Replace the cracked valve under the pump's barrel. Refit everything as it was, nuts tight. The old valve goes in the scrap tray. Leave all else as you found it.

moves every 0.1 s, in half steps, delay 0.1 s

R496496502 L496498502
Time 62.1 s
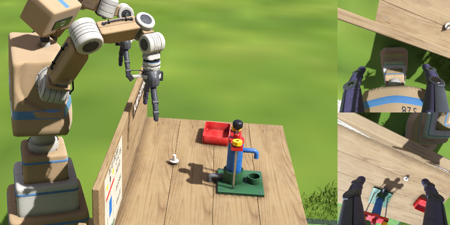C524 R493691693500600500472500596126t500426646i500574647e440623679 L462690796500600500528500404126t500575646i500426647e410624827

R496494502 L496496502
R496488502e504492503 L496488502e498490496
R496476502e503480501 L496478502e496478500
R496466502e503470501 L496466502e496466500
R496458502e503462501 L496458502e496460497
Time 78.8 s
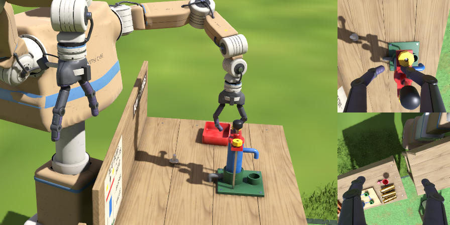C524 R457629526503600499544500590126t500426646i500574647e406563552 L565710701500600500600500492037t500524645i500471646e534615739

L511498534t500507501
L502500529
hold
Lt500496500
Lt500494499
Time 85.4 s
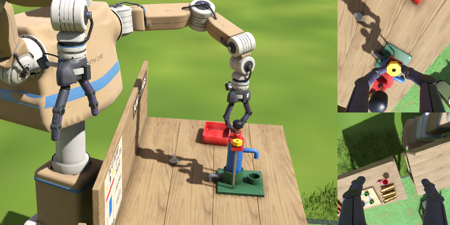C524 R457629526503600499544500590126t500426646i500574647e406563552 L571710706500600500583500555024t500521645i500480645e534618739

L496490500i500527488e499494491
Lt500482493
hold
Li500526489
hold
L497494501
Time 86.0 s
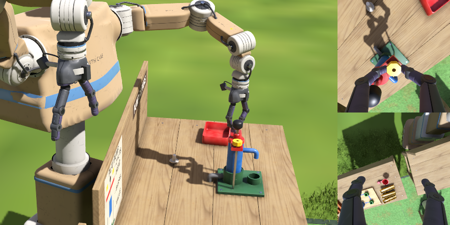C524 R457629526503600499544500590126t500426646i500574647e406563552 L571709706500600500571500571024t500521645i500480645e534617739

L493476502t500483494
L489458502500504500500
L476464501500518500500i500525490e495466509
L464482504500530500500e494478517
L455494504500536500500e493486519
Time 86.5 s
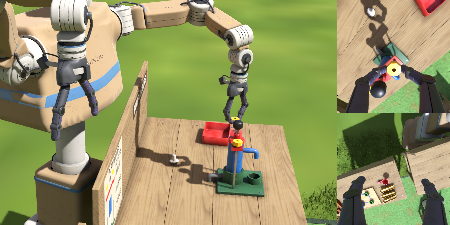C524 R457629526503600499544500590126t500426646i500574647e406563552 L568703706500600500576500565025t500521645i500480646e533613742

L454498504500538500500t500484495i500523491e493494519
L455498504500538500500t500485495i500522491
L455498506499538502500t500486495i500521492
L455498506499538502500t500487496i500519493
L455500504500538500500t500488496i500518494
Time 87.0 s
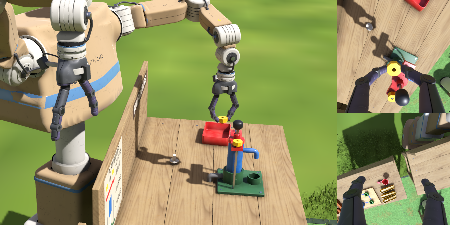C524 R457629526503600499544500590126t500426646i500574647e406563552 L557703707500600500593500536025t500521646i500480646e531611748

L460504504500538500500t500489496i500517494
L463508503500538500500i500516494
L466510504499538502500t500490497i500515495
L467514502499538502500
L469526503500528500500t500491497i500514495
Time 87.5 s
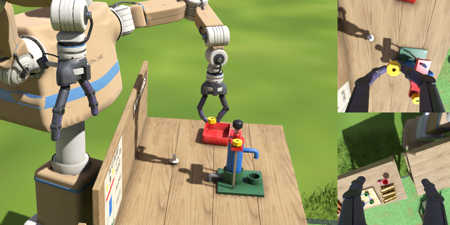C524 R457629526503600499544500590126t500426646i500574647e406563552 L548705708500600500600500502025t500522646i500480646e529612753

L469544503500516500500
L475570503500506500500i500513496
L484594502
L492606503
L497606501
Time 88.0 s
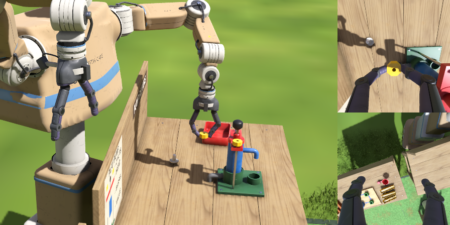C524 R457629526503600499544500590126t500426646i500574647e406563552 L542723709500600500600500492026t500522646i500480646e530620751

L497606501
L497604501t500492497
L497594501i500513496
L499578502
L500556500t500491497
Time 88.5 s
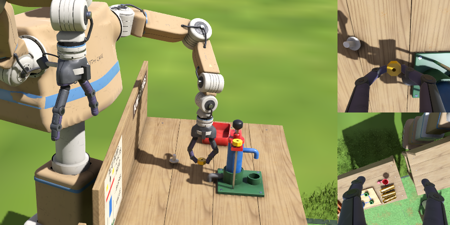C524 R457629526503600499544500590126t500426646i500574647e406563552 L542750709499600500600501492026t500522646i500480646e531636744

L497534501t500493498i500511497
L497514501501502498500t500498499i500504499
Lt500501500i500499500
Lt500503500i500497500
Lt500505500i500495500
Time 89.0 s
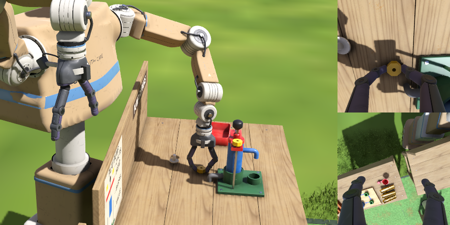C524 R457629526503600499544500590126t500426646i500574647e406563552 L542756709500600500600500491028t500523646i500479646e531643741

L498498499498498499500t500507500i500492500
Lt500505500i500494500
L497498501500500500500t500502500
hold
L499492502
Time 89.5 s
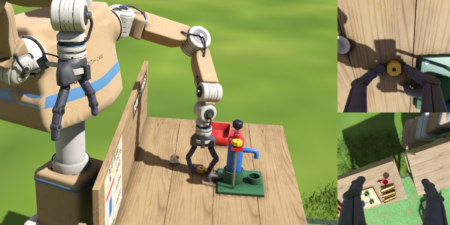C524 R457629526503600499544500590126t500426646i500574647e406563552 L542756709500600500600500491042t500530646i500471646e531643741

L498466499
L498436495t500501500i500499500
L500414483
L503408471
L505402459
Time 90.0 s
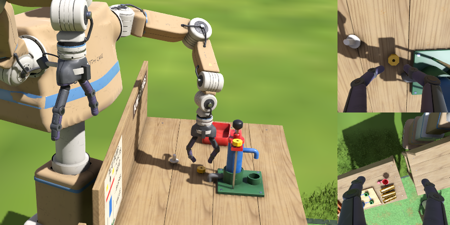C524 R457629527503600499544500590126t500426646i500574647e406563552 L542744706501600500600499491043t500530646i500471646e531636744

L505402455
L505402453e513444471
L506402451
L506402451
L510406450
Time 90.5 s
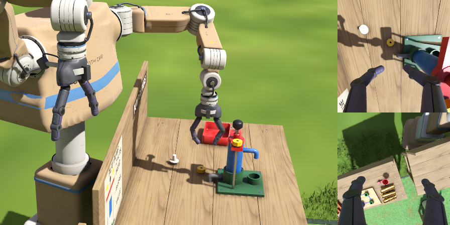C524 R457629526503600499544500590126t500426646i500574647e406564553 L544719695501600500600499491044t500531646i500470646e534622740

L528416449
L549428446
L571454450
L586472456
L585488464
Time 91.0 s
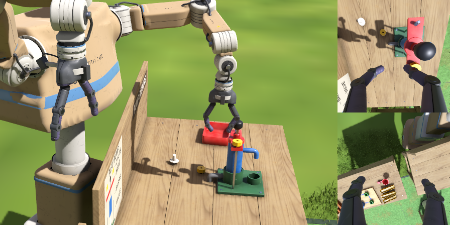C524 R457629526503600499544500590126t500426646i500574647e406564553 L556702681500600500600500491044t500531646i500470646e535612729

L570494473
L542496484
hold
L499498502
hold
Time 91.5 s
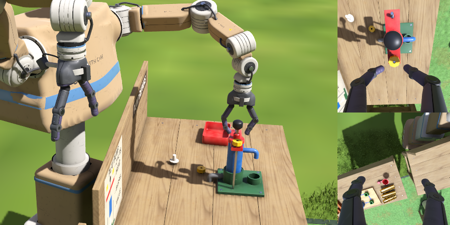C524 R457629526503600499544500590126t500426646i500574647e406564553 L568701676500600500600500491044t500531646i500470646e535613715

hold
hold
hold
L498498506
L498500506
hold
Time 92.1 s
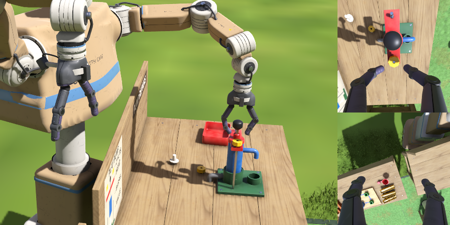C524 R457629526503600499544500590126t500426646i500574647e406564553 L569701676500600500600500491044t500531646i500470646e535613715

hold
hold
L497520503t500498500i500503500
L497540503t500494499i500510498
L497546503t500497500i500504500
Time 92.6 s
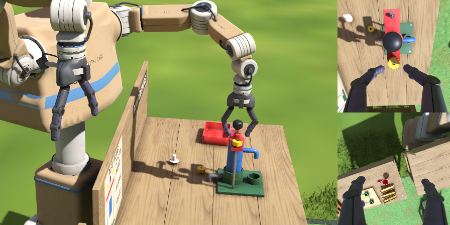C524 R457629526503600499544500590126t500426646i500574647e406564553 L569704676500600500600500491042t500530646i500471646e535614715

L493538506t500501500i500498500
L471522519t500503501e503504525
L447506533
L440496528
L443498515t500492499
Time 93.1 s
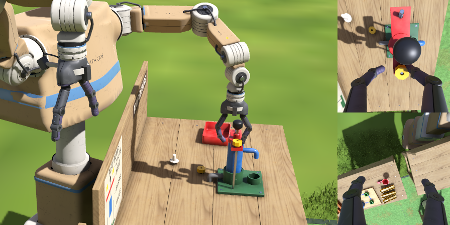C524 R457629526503600499544500590126t500426646i500574647e405563552 L563711681501600500600499492051t500539647i500472646e536617720

L453498484t500487498
L469496458t500488498
L495496447t500494499
L517496451
L533498470t500501500
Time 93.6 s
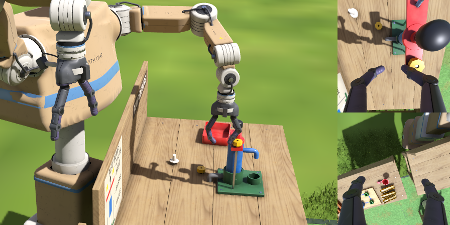C524 R457629526503600499544500590126t500426646i500574647e406563552 L556711674500600500600500492037t500524645i500471646e536617720

L539498493t500503501
L531498518t500504501
L521496540t500507502
L501498554t500506501
L480500563t500502500
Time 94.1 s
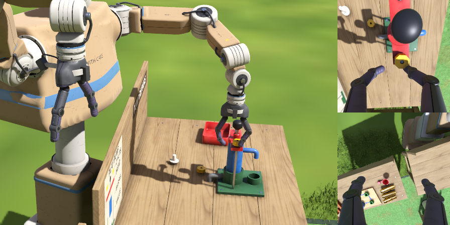C524 R457629525503600499544499590126t500426646i500574647e405563552 L564710674501600499600499490046t500534647i500471646e536618715

L458502548
L448500523t500487499
L452498486t500484498
L467496457t500484498
L493496446
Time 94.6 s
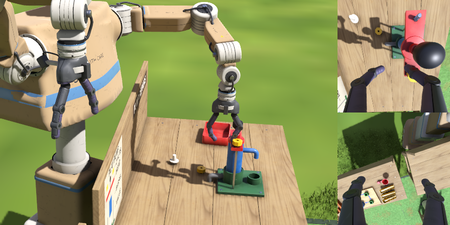C524 R457629527503600499544500590126t500426646i500574647e405563552 L556711680501600500600499492041t500529646i500471646e536617725

L516498453
L532498472t500503501
L539498493t500506501
L531496518
L519498539t500507501
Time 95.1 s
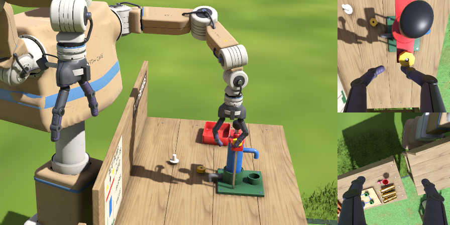C524 R457629526503600499544500590126t500426646i500574647e406563552 L562711671500600500600500491037t500525645i500471646e536618714

L501498554t500505501
L482500564t500501500
L460500549t500493499
L449500521t500487499
L452498486t500484498
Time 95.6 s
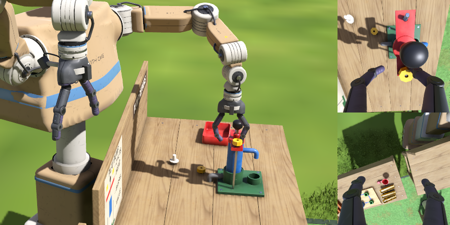C524 R457629527503600499544500590126t500426646i500574647e405563552 L561711682501600500600499492054t500542647i500471646e536617724

L466498459t500484498e501496468
L491496445e499500448
L516498448e499500442
L530500471t500502501e497506452
L539496493t500504501
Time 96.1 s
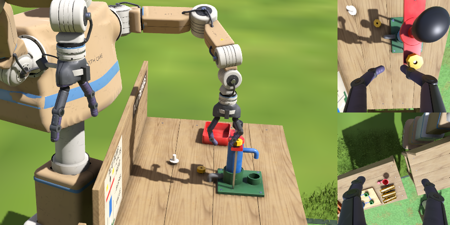C524 R457629526503600499544499590126t500426646i500574647e406563552 L558711672500600500600500491036t500523645i500471646e536617717

L531498518t500505501
L522498536t500507501
L512498537t500507501
hold
hold
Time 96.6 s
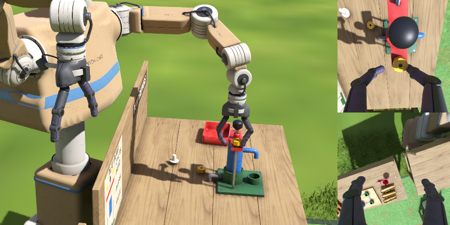C524 R457629526503600499544499590126t500426646i500574647e405563552 L565710675500600500600500491047t500534647i500471646e536617715

Lt500496500
Lt500494499
Lt500492499
Lt500491499
Lt500490499
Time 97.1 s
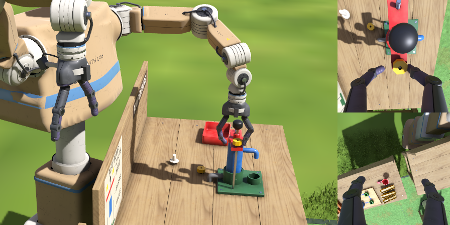C524 R457629526503600499544500590126t500426646i500574647e405563552 L565710675501600500600499491048t500536647i500471646e536617716

L488498515t500489499
L477496532t500489498
L463494541t500487498
L449496534t500483497
L445496505t500479496
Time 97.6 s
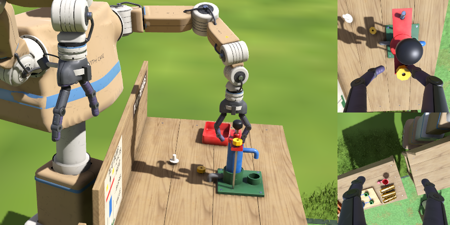C524 R457629526503600499544500590126t500426646i500574647e405563552 L562710681501600501600499492051t500539647i500471646e536617722

L458496471t500482496
L480496456t500494498
L505498453t500506502
L523498462t500510503
L535498481t500510502
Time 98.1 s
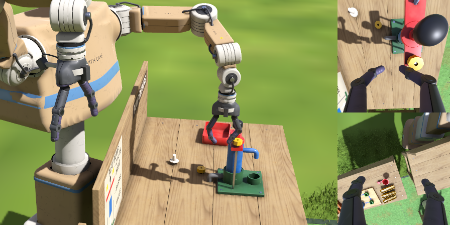C524 R457629526503600499544500590126t500426646i500574647e406563552 L557710673500600500600500491034t500522645i500471646e536617719

L535498505
L528498528t500505500
L513498545t500505501
L494498560
L472500558t500497500
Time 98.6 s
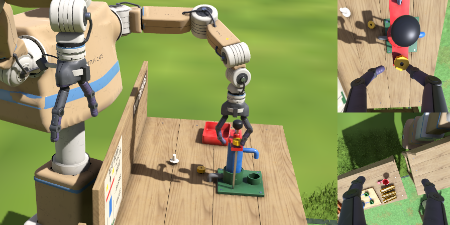C524 R457629526503600499544499590126t500426646i500574647e405563552 L564709675501600499600499490050t500538647i500471646e536617716

L453500540t500490499
L447500510t500485498
L456498475t500482498
L478496451t500486498
L504498446t500493499
